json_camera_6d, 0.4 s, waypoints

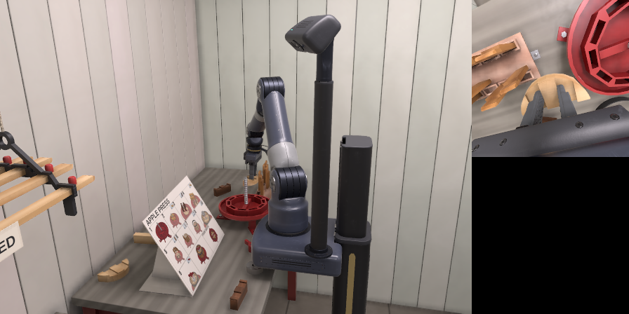R 80 88 1904, -4 94 33, -34 30 -89, 26. Base. Camera 817, -3 -95 -31
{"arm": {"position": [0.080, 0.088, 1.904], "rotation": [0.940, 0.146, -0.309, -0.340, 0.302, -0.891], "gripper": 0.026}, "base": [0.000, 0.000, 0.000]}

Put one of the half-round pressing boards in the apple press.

{"arm": {"position": [0.135, 0.097, 1.752], "rotation": [0.931, 0.150, -0.333, -0.363, 0.295, -0.884], "gripper": 0.013}, "base": [0.000, 0.000, 0.000]}
